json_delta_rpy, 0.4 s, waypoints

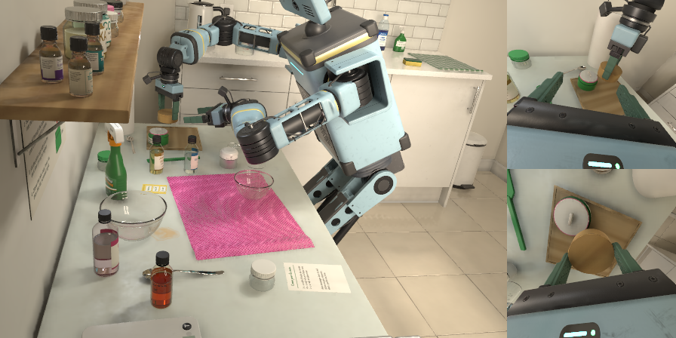R 583 -186 104, 0 0 -100, 55 -83 0, 74. L 497 -58 145, 83 -49 -26, -50 -87 1, 100. Base. Camera 647 1534 714, -21 -88 -43, -98 18 10

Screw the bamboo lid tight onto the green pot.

{"right": {"position": {"x": 26.6, "y": 43.8, "z": -6.0}, "rotation": {"roll": 0.0, "pitch": 0.0, "yaw": 0.1}, "grip": 0.59}, "left": {"position": {"x": 0.7, "y": 0.8, "z": -1.0}, "rotation": {"roll": -0.1, "pitch": 0.0, "yaw": 0.0}}, "base": {"forward": -0.3, "left": 0.3, "turn_left": 0.0}}
